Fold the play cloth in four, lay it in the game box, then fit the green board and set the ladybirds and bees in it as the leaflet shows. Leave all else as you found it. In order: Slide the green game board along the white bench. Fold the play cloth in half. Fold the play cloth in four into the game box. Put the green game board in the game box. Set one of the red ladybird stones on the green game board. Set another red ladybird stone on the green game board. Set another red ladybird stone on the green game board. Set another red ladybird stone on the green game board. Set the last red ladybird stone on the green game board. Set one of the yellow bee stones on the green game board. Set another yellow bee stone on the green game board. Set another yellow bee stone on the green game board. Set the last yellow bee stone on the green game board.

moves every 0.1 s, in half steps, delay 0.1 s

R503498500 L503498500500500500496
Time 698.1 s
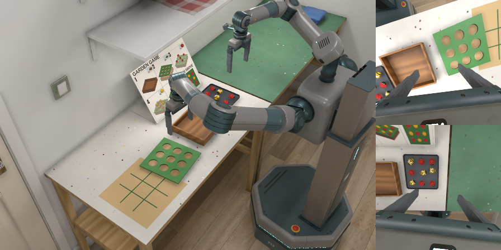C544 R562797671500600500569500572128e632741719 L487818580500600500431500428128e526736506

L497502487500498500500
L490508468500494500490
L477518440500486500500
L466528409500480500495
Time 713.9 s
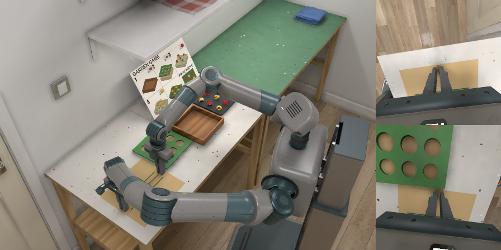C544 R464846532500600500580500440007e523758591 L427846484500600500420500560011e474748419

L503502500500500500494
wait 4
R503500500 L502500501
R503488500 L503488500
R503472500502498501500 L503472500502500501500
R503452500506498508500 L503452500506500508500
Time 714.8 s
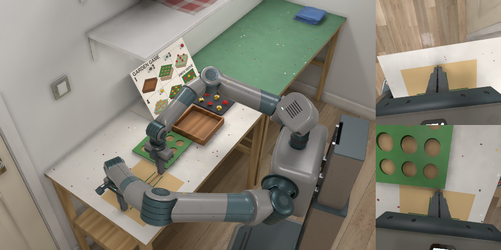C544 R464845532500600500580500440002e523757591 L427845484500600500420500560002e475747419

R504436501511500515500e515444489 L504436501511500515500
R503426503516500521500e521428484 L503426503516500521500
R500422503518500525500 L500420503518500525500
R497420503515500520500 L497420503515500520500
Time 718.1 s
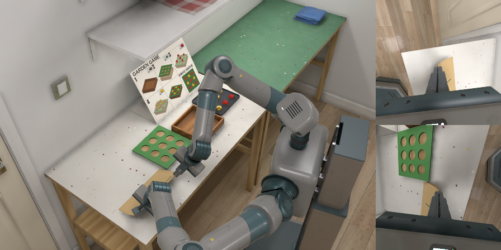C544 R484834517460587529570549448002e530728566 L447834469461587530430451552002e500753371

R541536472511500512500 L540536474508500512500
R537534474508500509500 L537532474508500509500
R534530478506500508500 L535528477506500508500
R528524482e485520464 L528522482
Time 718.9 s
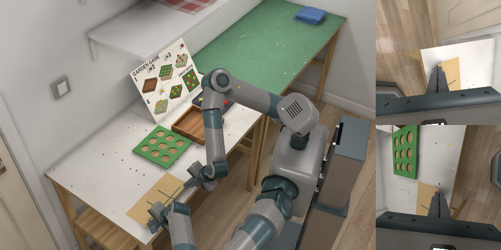C544 R493842511454582534566557451002e527732552 L456843462455582534434443549002e507767360

hold
hold
L502498501502500501500
R502498501500500500510 L502498501502500501510
R503496500 L503496500
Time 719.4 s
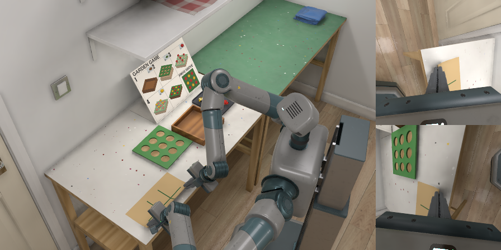C544 R493843510454582534566557451006e526732552 L456843462454582535434443549002e508768360

R504492501500500500504 L504490498500500500507
R506486499 L506486499
R511478496 L511476496
R516464490 L516462490
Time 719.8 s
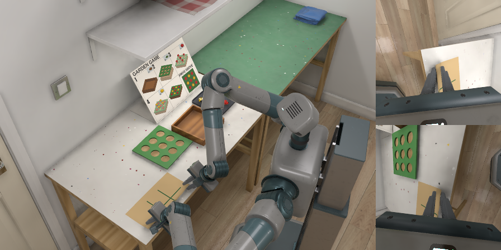C544 R494841510454582534566557451016e527731553 L457841462454582535434443549016e509768358

R517454486501496498503 L522444480497500497522
R513448482502492494500 L527432471491500490500
R500456482504480485509 L529420459481500476540
R481468482508466475500 L531410448470500462540e497428519
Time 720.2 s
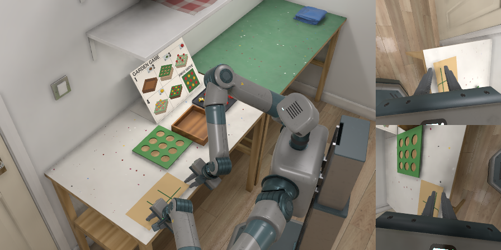C544 R496833507456583533570555455028e530727554 L461831457459586531431449551068e513767356

R464480483510452466508 L533398436460500451540e489402535
R454488483509444461500 L536390431457502446540
R452492483508440460508 L535394436460502448539
R450494485506438461500 L531412450468500457500
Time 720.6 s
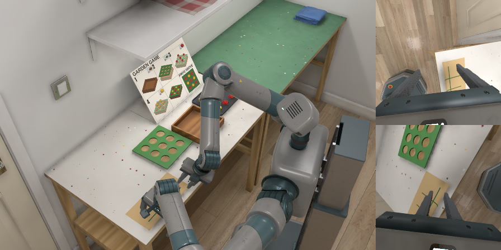C544 R488831504466590526590539483044e527731561 L466814446486599510421483559128e512750362

R451496487504436464508 L523440467477500471500
R449498486501434467500 L513468482487500484500
R450498485500434469506 L506486492
R450500485499434470500
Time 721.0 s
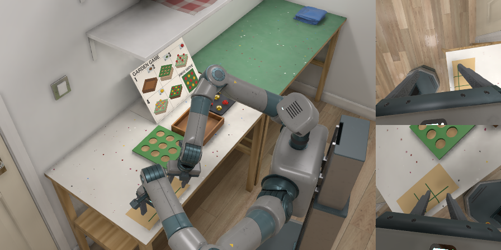C544 R479830501478596517596519520058e523740566 L469806441500600501420499560128e511742367

R450498485496434471500
R450500485495432472500
R452500483492432475500
R453502482491432477500
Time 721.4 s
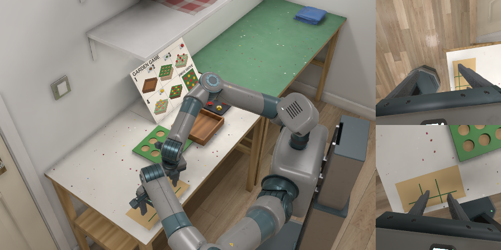C544 R472830499489599509585505552058e520748567 L469806441500600500420500560128e511742367

R459500481490440481503
R469500484492454485500
R481498489492468491500
hold
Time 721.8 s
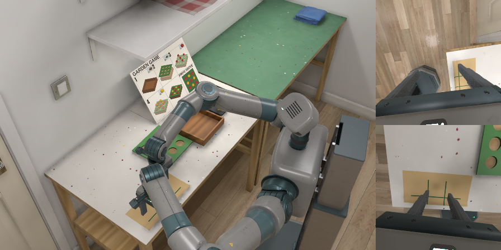C544 R464831495500600501562500578061e516759563 L469806441500600500420500560128e511742367

R498498499
hold
hold
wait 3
R503522500
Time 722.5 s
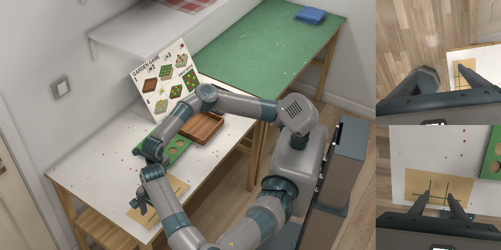C544 R464831495500600500560500580061e516759563 L469806441500600500420500560128e511742367

R504544498
R504564498
R504566498
R504556498
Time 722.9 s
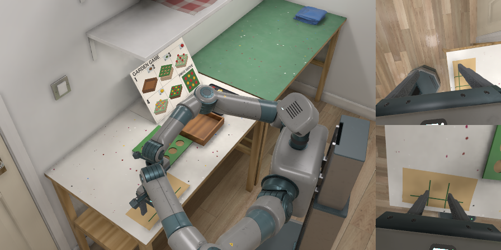C544 R464839495500600500560500580061e515765563 L469806441500600500420500560128e511742367

R504540498
R503524500
R502516501e498506493
R502508501
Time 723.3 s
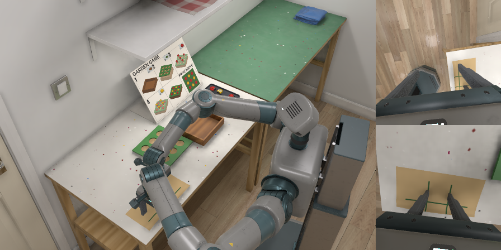C544 R464846494500600500560500580061e514768563 L469806441500600500420500560128e511742367

R502506501500500500497
R502506501500500500509
R502506501500500500497
hold
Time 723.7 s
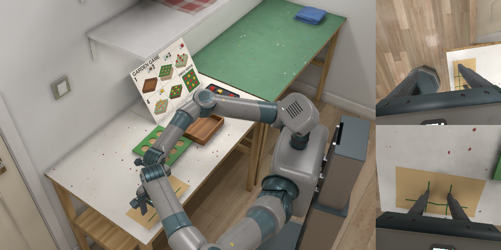C544 R464846494500600500560500580059e514767562 L469806441500600500420500560128e510742367

R503506503500500500494
hold
R503506503500500500495
hold
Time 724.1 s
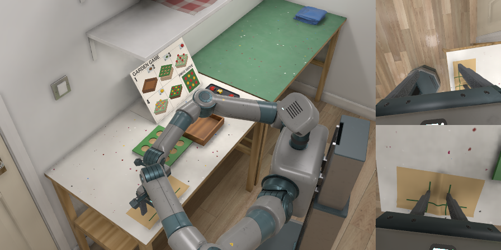C544 R464846494500600500560500580048e514767563 L469806441500600500420500560128e510742367

R502506501500500500493
hold
hold
hold
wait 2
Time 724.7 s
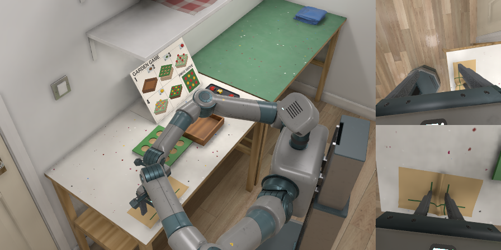C544 R464846494500600500560500580042e514767562 L469806441500600500420500560128e510742367

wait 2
R502506501500500500490
R502506501500500500490
R502506501500500500490
R504506501500500500490
R504506501500500500490
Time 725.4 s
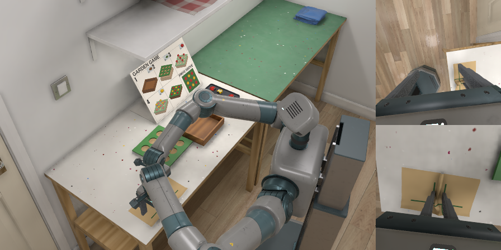C544 R464846494500600500560500580022e514767562 L469806441500600500420500560128e510742367

R504506501500500500490
R502506501500500500493
R502506501500498500493
hold
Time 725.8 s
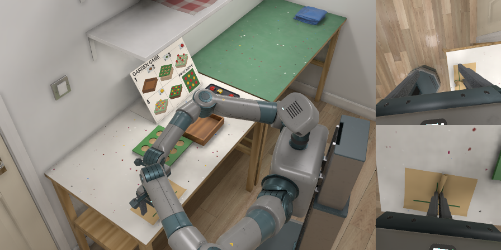C544 R464846494500600500560500580004e514767563 L469806441500600500420500560128e510742367

R502506501500500500495
hold
R503502503
R503488503
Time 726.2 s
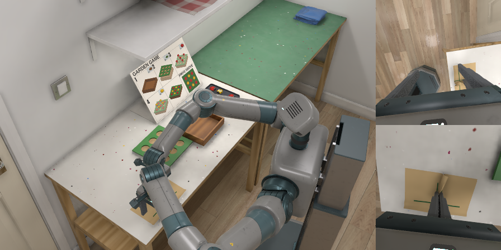C544 R464846494500600500560500580002e514767562 L469806441500600500420500560128e510742367

R502468501
R503440500
R503418500
R504408501
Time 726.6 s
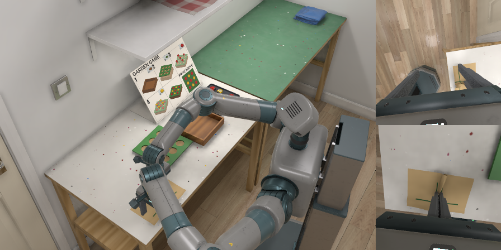C544 R464838494500600500560500580002e515763562 L469806441500600500420500560128e511742367

R502406501
R503406503
R503408505
R507414529
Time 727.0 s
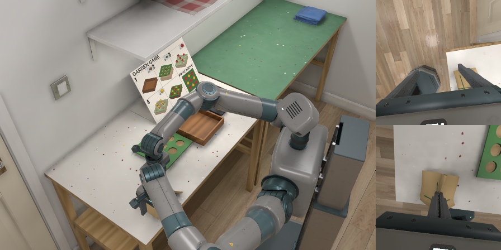C544 R464822495500600500560500580002e517754562 L469806441500600500420500560128e511742367

R510422563500498500500
R515430604
R522436633
R528440651501498498500e545468621
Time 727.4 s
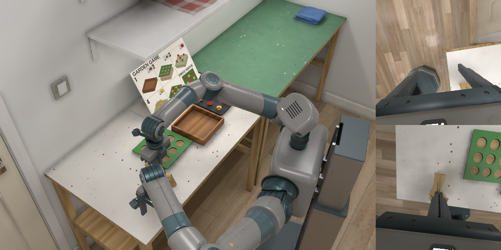C544 R465809509499600500559501580002e521748574 L469806441500600500420500560128e510742367

R536448657501498498500e551472623
R546462658e558480627
R554478657501498498500
R561500655
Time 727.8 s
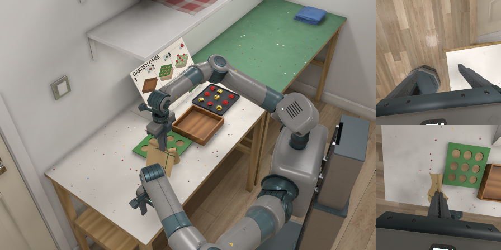C544 R472802536499600500558501581002e531743598 L469806441500600500420500560128e511742367

R565520653501498498500
R563534649e575530622
R560540641e575532610
R548536618501498498500e565528585
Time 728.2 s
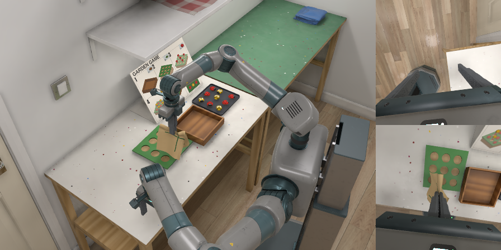C544 R481806559499600500558500582002e541746615 L469806441500600500420500560128e511742367

R535526586
R520516551
hold
hold
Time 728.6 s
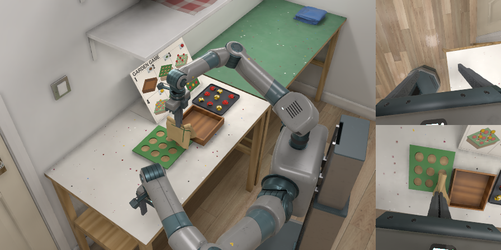C544 R486810573500600500557500582002e551750628 L469806441500600500420500560128e511743367

hold
hold
hold
hold
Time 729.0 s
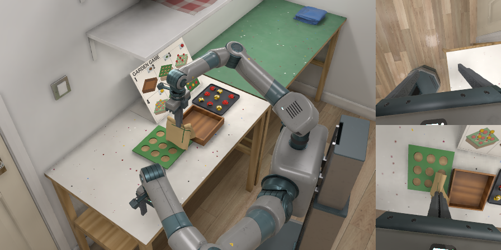C544 R486811574500600501557499582002e551750628 L469806441500600500420500560128e511743367

hold
hold
hold
hold
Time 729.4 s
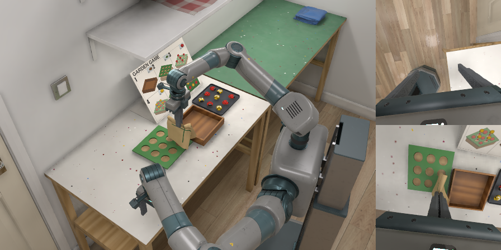C544 R486811574500600501557499582002e551750628 L469806441500600500420500560128e511743367

hold
hold
hold
hold
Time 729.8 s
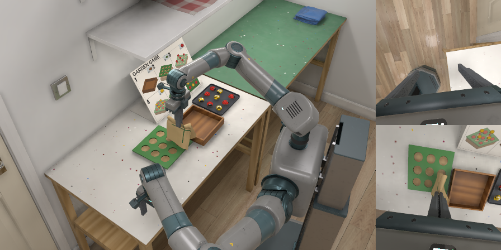C544 R486811574500600501557500582002e551750628 L469806441500600500420500560128e511743367

hold
hold
hold
hold
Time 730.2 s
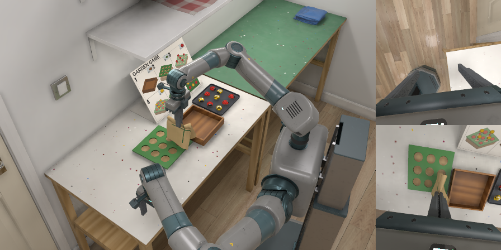C544 R486811574500600501557499582002e551750628 L469806441500600500420500560128e511743367

hold
R501502496493500505500
R496506492487500510500
R498514493479500516500
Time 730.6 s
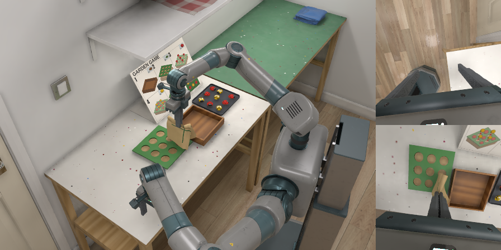C544 R486811573498600498557503582002e552752629 L469806441500600500420500560128e511743367

R504518501475500518500
R520516522477500515500
R534512544484500510500
R544508560491500505500
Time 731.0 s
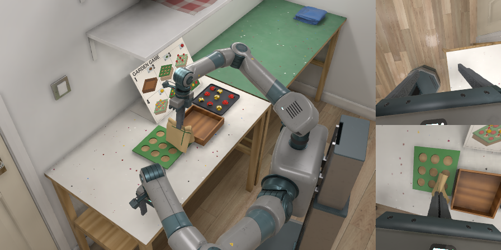C544 R488814576489598485556518581002e561758639 L469806441500600500420500560128e511743367

R549510567495500503500e571520549
R550516568495500503500
R550522565495500503500
R545524558495500503500
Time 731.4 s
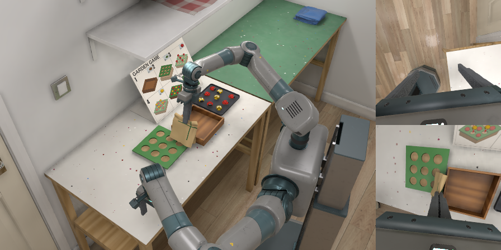C544 R495817587487597481556523580002e574763648 L469806441500600500420500560128e511743367

R536522548495500503500
R524514530
hold
hold
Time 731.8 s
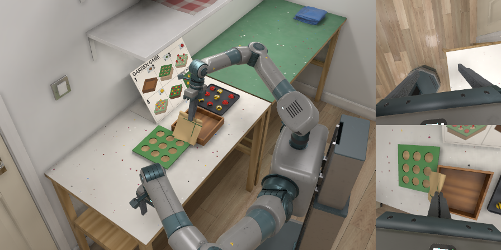C544 R500820594485597479555526579002e582766652 L469806441500600500420500560128e511743367

hold
hold
hold
hold
R511506512493500505500
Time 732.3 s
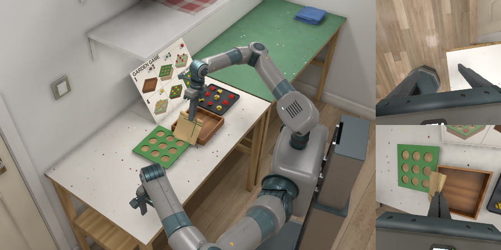C544 R500820594486597479555525579002e582766652 L469806441500600500420500560128e511743367

R519516524488500508500
R529526540483500512500
R534530547480500515500
R536532548479500516500
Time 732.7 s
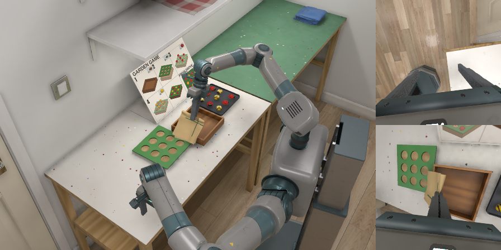C544 R504824599480594471554535577002e592773657 L469806441500600500420500560128e511743367

R535534545479500516500
R532532540481500513500
R527530536485500511500
R524530533487500510500e557524506
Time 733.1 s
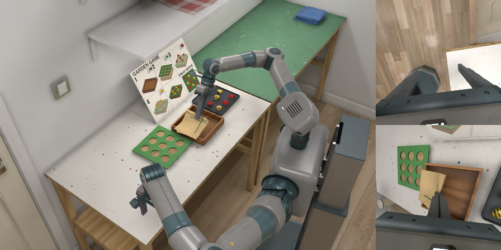C544 R509830606473588460550548572002e607781660 L469806441500600500420500560128e511743367

R523530529488500508500e553522505
R521530528488500508500e550518503
R521528525491500508500
R518526523492500506500
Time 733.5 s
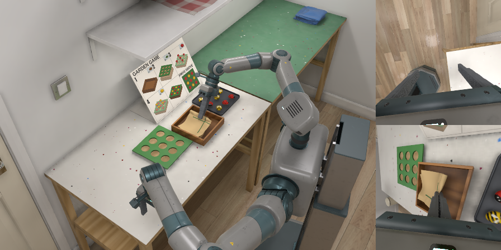C544 R512835611469584455548555569002e615783661 L469806441500600500420500560128e510742367

R514522517
R511520515
R511516512
R508510509
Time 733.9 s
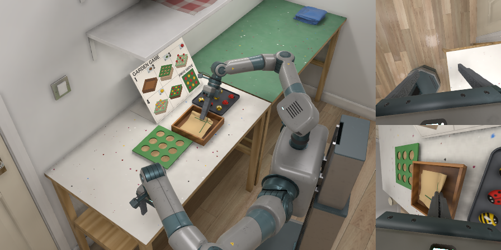C544 R514839614467582453547558567002e620786661 L469806441500600500420500560128e511743367

hold
hold
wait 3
R500498497
hold
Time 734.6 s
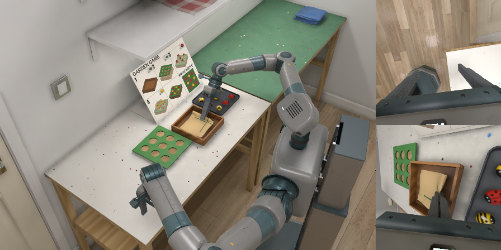C544 R515840615467582453547558567002e621786661 L469806441500600500420500560128e511743367

R500498497
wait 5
R501496498500500500510
R503494500500500500514
R503488500
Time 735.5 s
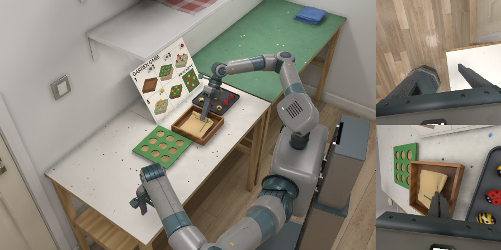C544 R515840615467582453547557567002e621786661 L469806441500600500420500560128e511743367

R505482504
R511466512
R516450518500500500515
R515428520
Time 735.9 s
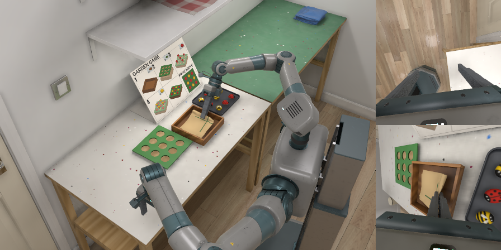C544 R516836616467582453547557567017e622785661 L469806441500600500420500560128e511743367

R505418509504500498516
R469434474512500492500
R430464434521500484520e370458493
R400486404527500481500e325450482
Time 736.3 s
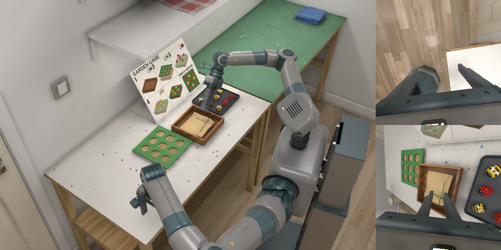C544 R516825617468583455548555568033e620782661 L469806442500600500420500560128e511743367

R391496393531500479524e308442465
R392498392531500479500e303440445
R391498393532500480529
R390502398531500482500
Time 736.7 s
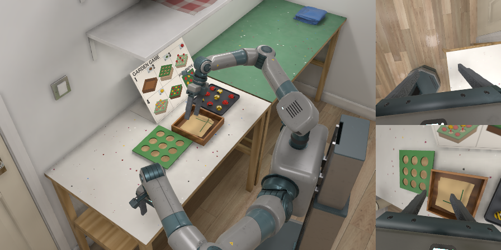C544 R496824598481594472554534577091e580770652 L469806441500600500420500560128e510742367

R389508399531500482503
R389516405529500480500
R393520413529500480500e334472359
R410520430526500485500e369480373
